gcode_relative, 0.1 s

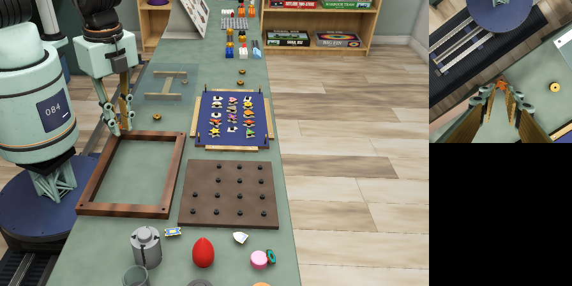R 517 -117 56, 0 0 -100, 37 93 0, 23. Base. Camera 1082 -745 589, -33 73 -60, 91 42 0

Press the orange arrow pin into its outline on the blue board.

G91 G1 X0.0 Y-0.1 Z-3.3 A0.0 B0.0 C0.0 S20.3
